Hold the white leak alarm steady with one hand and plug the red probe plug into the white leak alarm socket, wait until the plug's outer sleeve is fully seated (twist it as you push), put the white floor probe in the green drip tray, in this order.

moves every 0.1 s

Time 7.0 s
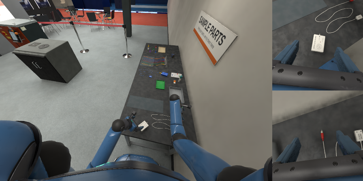C549 R608692349554582481467500406094e563641281 L504673322550577540563500422094e439648230

hold
hold
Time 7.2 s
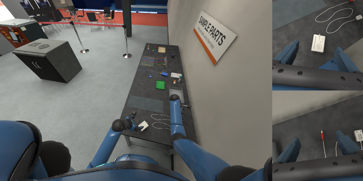C549 R608692349554582481467500406094e563641281 L504673322550577540563500422094e439648230

hold
R503512495500501500472
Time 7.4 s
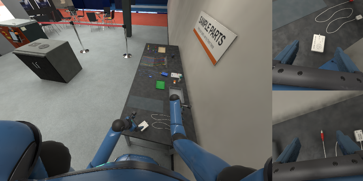C549 R608692349554582481467500406094e563641281 L504673322550577540563500422094e439648230

R506525490500501500460
R508533488500501500460
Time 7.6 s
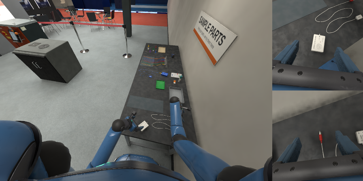C549 R610699346554582480466500406083e564642280 L504673322550577540563500422094e439648230

R509533490501502500460
R506526493501501500460
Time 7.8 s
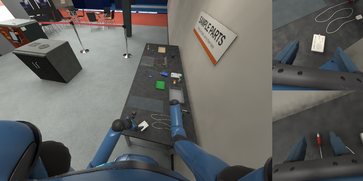C549 R611705345554582480465500406061e564642279 L504673322550577540563500422094e439648230

R503517497500500500471
R501508499
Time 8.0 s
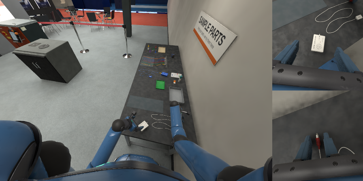C549 R612709344554582480465500406032e564642280 L504673322550577540563500422094e439648230

hold
hold
hold
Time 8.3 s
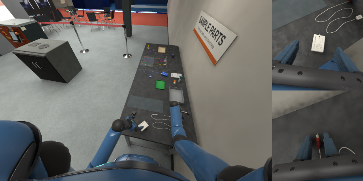C549 R612709344554582480465500406032e565642280 L504673322550577540563500422094e439648230

hold
R500501500
R499503501
